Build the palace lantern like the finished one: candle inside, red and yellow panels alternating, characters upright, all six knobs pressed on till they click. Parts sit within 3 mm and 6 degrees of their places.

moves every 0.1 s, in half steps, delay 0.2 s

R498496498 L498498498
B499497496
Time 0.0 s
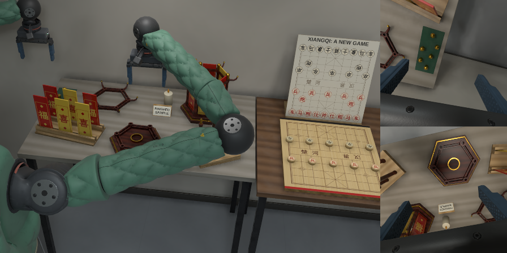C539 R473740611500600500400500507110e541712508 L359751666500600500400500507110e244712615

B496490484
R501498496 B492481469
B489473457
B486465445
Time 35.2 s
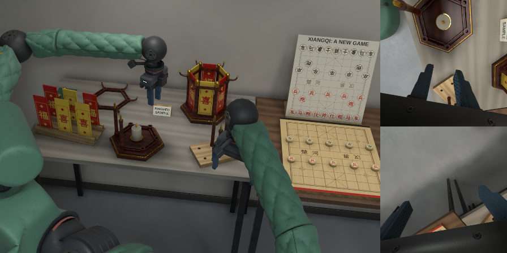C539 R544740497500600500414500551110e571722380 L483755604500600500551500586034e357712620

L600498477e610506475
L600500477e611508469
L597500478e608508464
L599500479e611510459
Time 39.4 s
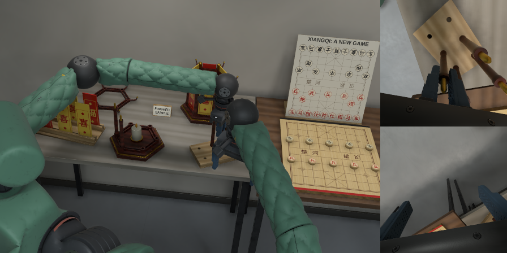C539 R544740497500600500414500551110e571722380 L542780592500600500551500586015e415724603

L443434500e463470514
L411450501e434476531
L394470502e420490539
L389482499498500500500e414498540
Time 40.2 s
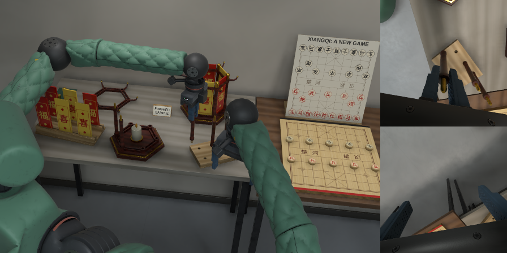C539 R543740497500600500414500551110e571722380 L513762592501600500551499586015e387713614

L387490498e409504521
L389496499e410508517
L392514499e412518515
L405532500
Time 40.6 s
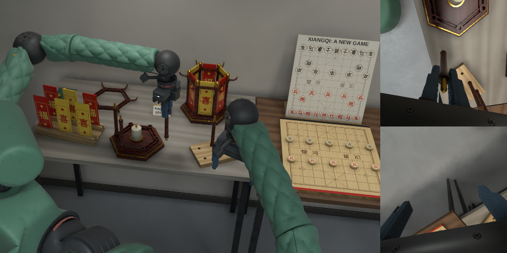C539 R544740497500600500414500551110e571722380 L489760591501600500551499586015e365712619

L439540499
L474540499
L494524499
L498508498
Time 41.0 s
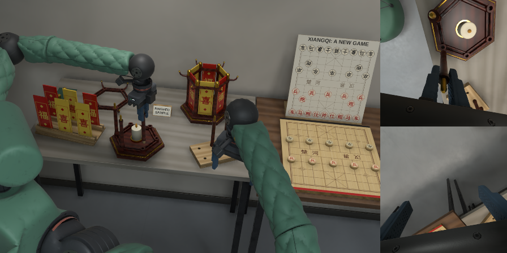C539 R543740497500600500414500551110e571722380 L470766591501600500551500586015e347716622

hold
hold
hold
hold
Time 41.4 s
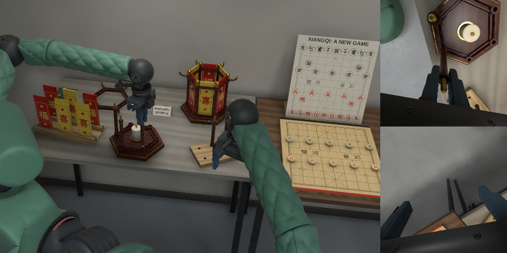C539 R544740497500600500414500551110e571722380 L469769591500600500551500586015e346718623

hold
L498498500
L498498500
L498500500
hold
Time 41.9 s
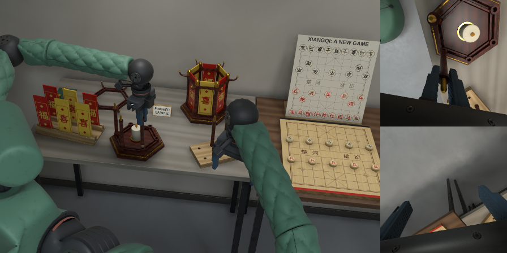C539 R544740497500600500414500551110e571722380 L469770591500600500551500586015e346718623

L498498498
hold
hold
L498506500502500500500
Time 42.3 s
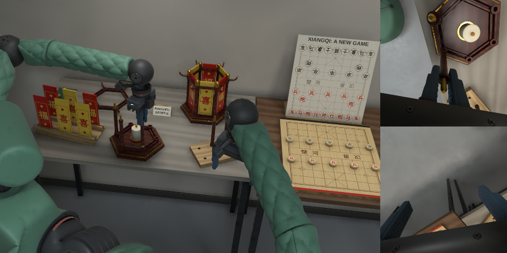C539 R544740497500600500414500551110e571722380 L469770591500600500551500586015e347718623

L498516500
L496524499
L496524499e506514503
L498514500e504508503
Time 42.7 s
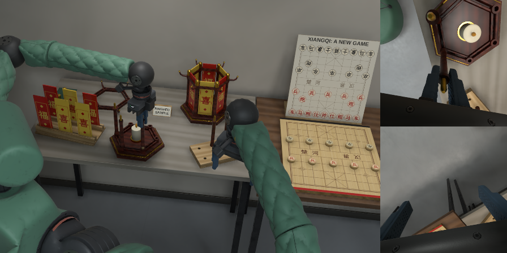C539 R544740497500600500414500551110e571722380 L469773591500600501551500586015e347719623

hold
hold
hold
hold
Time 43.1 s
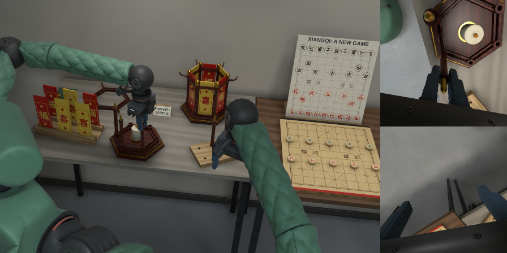C539 R544740497500600500414500551110e571722380 L469775591500600501551500586015e347720623

L498498500500500500519
hold
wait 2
L496496499
L496480499
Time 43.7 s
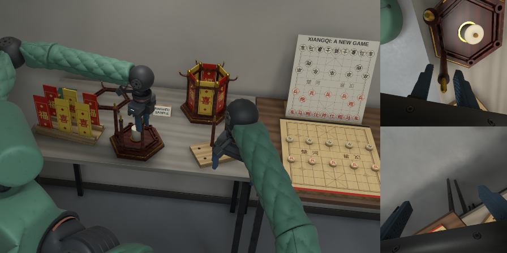C539 R544740497500600500414500551110e571722380 L469776591500600501551500586034e347720623

L498458498
L502428498
L510408502e518460489
L539422509e547464488
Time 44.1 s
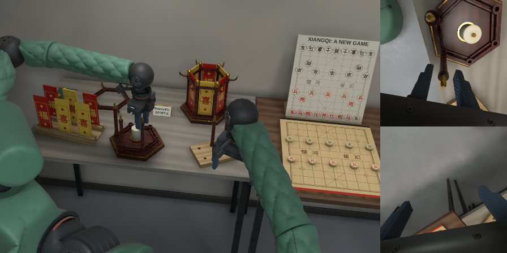C539 R544740497500600500414500551110e571722380 L469771591500600501551500586034e347719623

L573448515e577480489
L594474519e595492488
L602492522e602502485
L600500522e602508483
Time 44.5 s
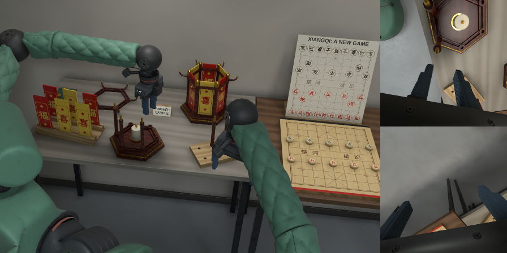C539 R543740496500600500414500551110e571722380 L479756593500600500551500586034e356711620

L600500522500500498500e603510480
L598500519e604512476
L600502520e607516470
L600504522e610516464
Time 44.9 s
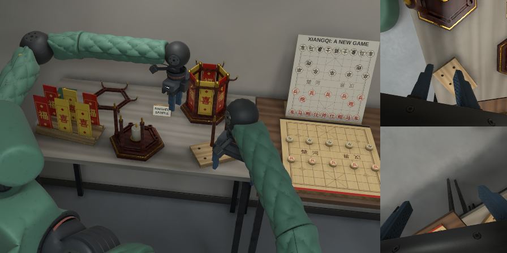C539 R544740497500600500414500551110e571722380 L502755598499600500551500586034e377710616

L602510522e609522460
L594524521e605528459
L580540518e590536463
L549546511e561536476
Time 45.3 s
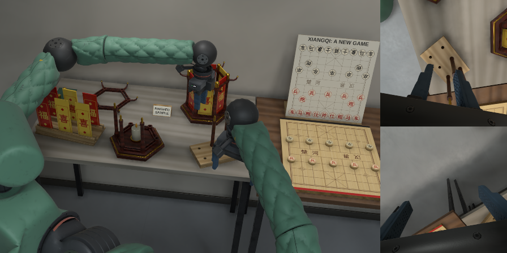C539 R544740497500600500414500551110e571722380 L525756603500600500551501586034e398712609

L517542505
L499524504
hold
L498500498
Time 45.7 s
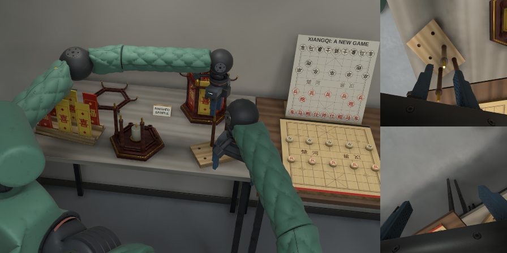C539 R544740497500600500414500551110e571721380 L537766605500600500551500586034e409718605

L498500498
hold
hold
hold
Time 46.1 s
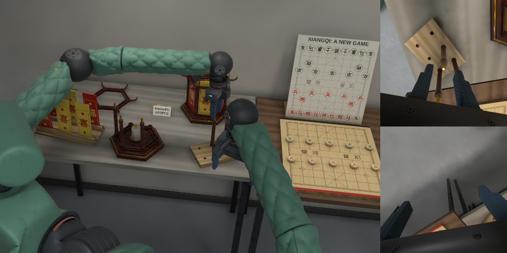C539 R544740497500600500414500551110e571722380 L537767605500600500551500586034e410719605

hold
L496496499
L496494499
hold
L496496499
hold
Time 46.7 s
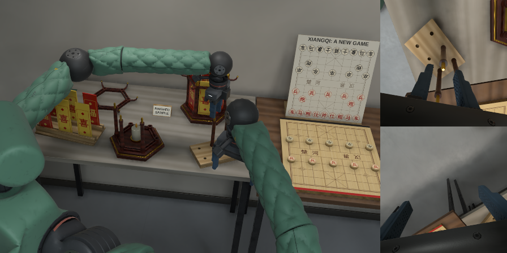C539 R544740497500600500414500551110e571722380 L537767605500600500551500586034e409718605

hold
L496512497
L496528497
L498542500
L498548500e514532498
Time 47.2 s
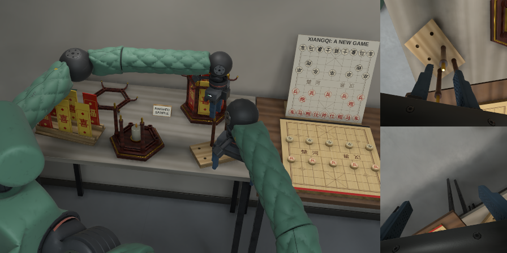C539 R544740497500600500414500551110e571722380 L537768605500600500551500586034e409719605

L496544499e514528498
L496532499e517524497
L498516500
hold
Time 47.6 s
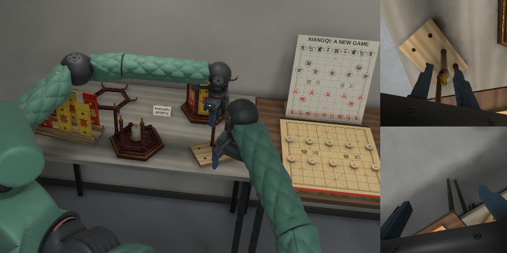C539 R544740497500600500414500551110e571722380 L537779605500600500551500586034e409724607

hold
L496496497500500500474
hold
hold
hold
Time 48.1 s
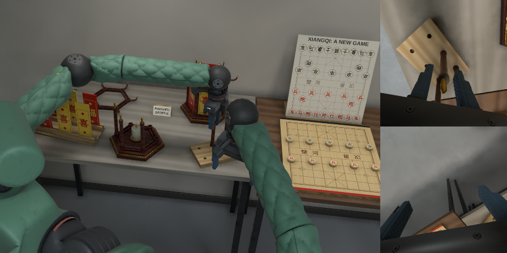C539 R544740497500600500414500551110e571722380 L537781605500600500551500586034e409725607

hold
hold
L496478499
L496456499
L489436502
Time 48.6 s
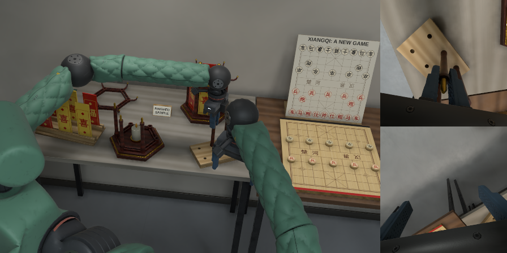C539 R544740497500600500414500551110e571722380 L537781605500600500551500586015e409725607

L477428506e499474496
L443436514e465470512
L413452521e434482529
L397472529498500500500e416498536
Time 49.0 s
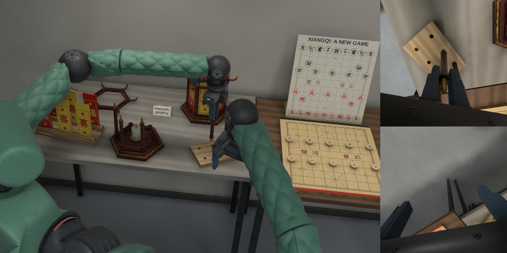C539 R544740497500600500414500551110e571722380 L534770606500600500551500586015e407720607

L393484530e417502534
L391490530e413504531
L392490526e412504527
L392490528e408508525
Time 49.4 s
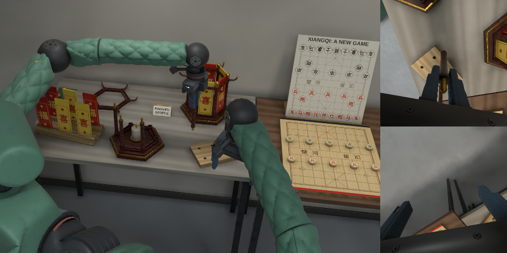C539 R543740497500600500414500551110e571722380 L514763612501600500551500586015e386716615

L391490530e409508521
L391490530e414506515
L391490530e408510512
L391492530e409512508
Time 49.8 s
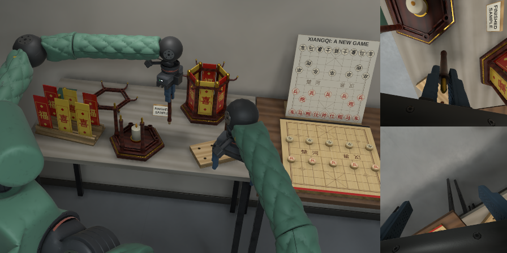C539 R544740497500600500414500551110e571722380 L491761618500600500551500586015e364715620

L396496526e414514505
L398512527e414520503
L411532523e429526502
L440542516
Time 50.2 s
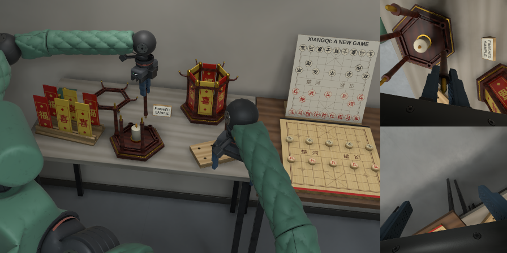C539 R544740497500600500414500551110e571722380 L467760625500600500551500586015e340717622

L477538506
L496522499
L498508500
L496500499
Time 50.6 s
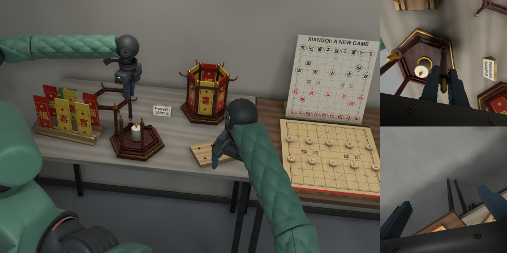C539 R543740497500600500414500551110e571722380 L454768628500600500551500586015e328722623

hold
hold
hold
hold
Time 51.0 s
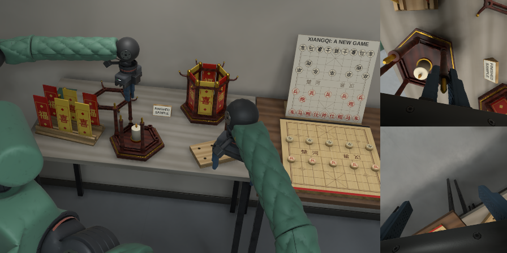C539 R544740497500600500414500551110e571722380 L454770628500600500551500586015e327722623

hold
hold
L500498498
hold
L498498500
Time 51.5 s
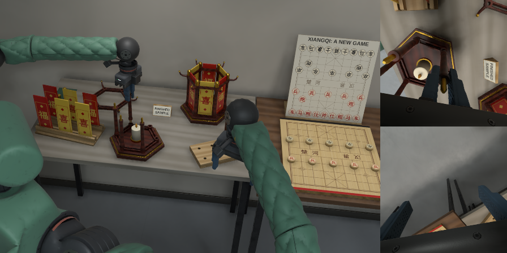C539 R544740497500600500414500551110e571722380 L454770628500600500551500586015e328722623

hold
hold
L496500499
L496504499
L496508499
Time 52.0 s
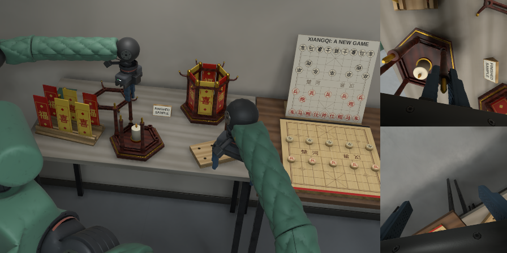C539 R544740497500600500414500551110e571722380 L454770628500600500551500586015e328722623

L496514499
L496520499
L498522500
L498512500
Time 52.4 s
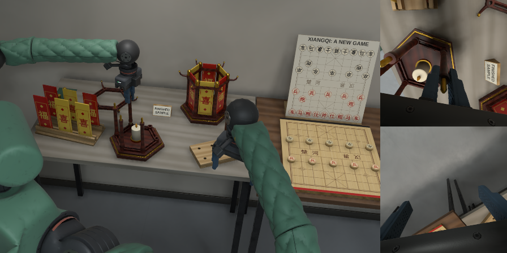C539 R544740497500600500414500551110e571722380 L454773628500600500551500586015e328724623

hold
hold
hold
L498498498500500500519
hold
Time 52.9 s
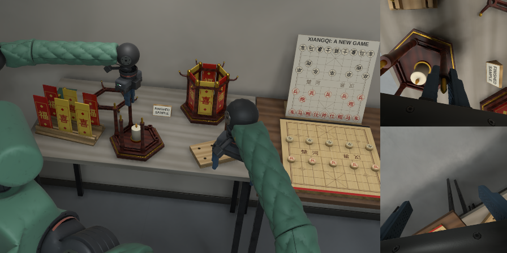C539 R544740497500600500414500551110e571722380 L454776629500600500551500586015e328725623

hold
hold
hold
hold
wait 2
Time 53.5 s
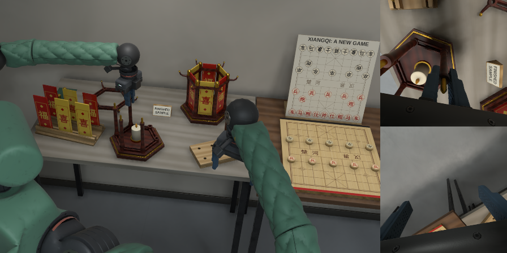C539 R544740497500600500414500551110e571722380 L454776628500600500551500586015e328725623

L496492499
L496474499
L498452500e511480498
L504424499e519464495
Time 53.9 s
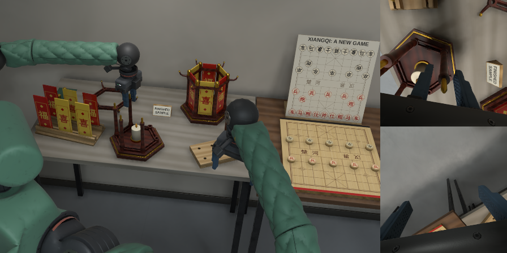C539 R544740497500600500414500551110e571722380 L454775628500600500551500586034e328725623

L515408495e529462495
L548426482e559470498
L578450473e589476499
L595480468e606484498
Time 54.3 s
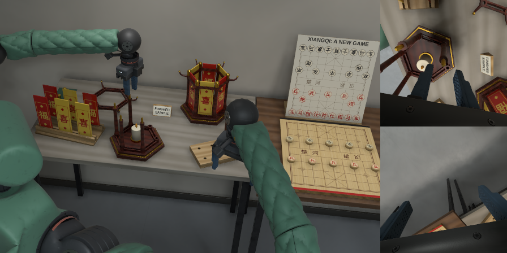C539 R543740497500600500414500551110e571722380 L457759628500600500551500586034e330718622

L601492467e612490495
L597498468e607496492
L597498466e610500489
L597500466e610504485
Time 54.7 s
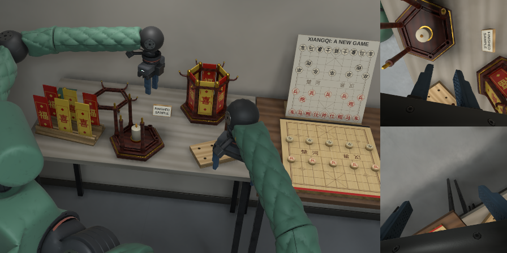C539 R544740497500600500414500551110e571722380 L479755621499600500551501586034e350713621

L597500466e611506481
L601500467e612506475
L599500469e611502469
L597500466
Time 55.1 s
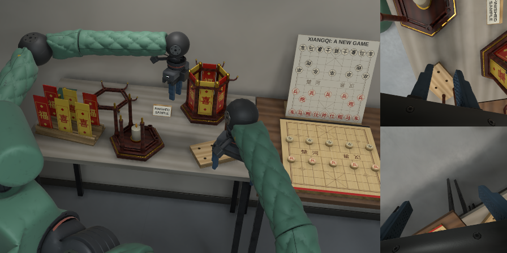C539 R544740497500600500414500551110e571722380 L501755613499600500551501586034e372712618

L599498467
L599498467
L599500467e613510447
L597500466e610508440
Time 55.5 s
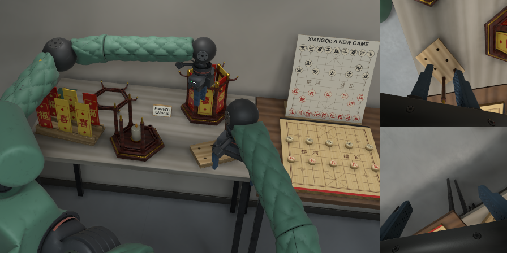C539 R544740497500600500414500551110e571722380 L524756606499600499551501586034e395712610

L595504466e611516434
L591524469e607530434
L576540475e594536441
L543544485
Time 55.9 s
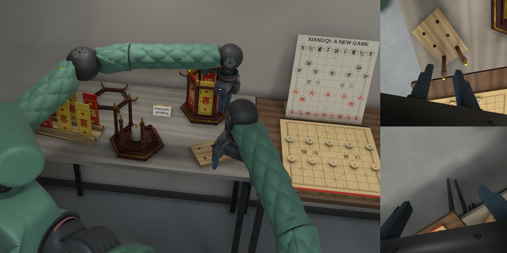C539 R544740497500600500414500551110e571722380 L546757599499600499551501586034e417713599

L513536496
L498518502
L496506499
hold
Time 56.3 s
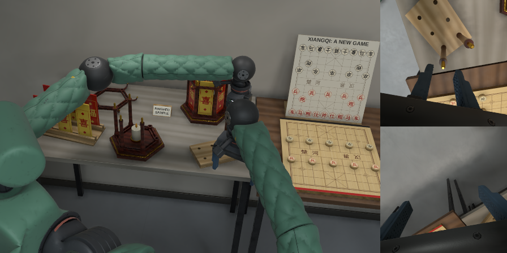C539 R544740497500600500414500551110e571721381 L555767597500600500551501586034e428719592

hold
hold
hold
hold
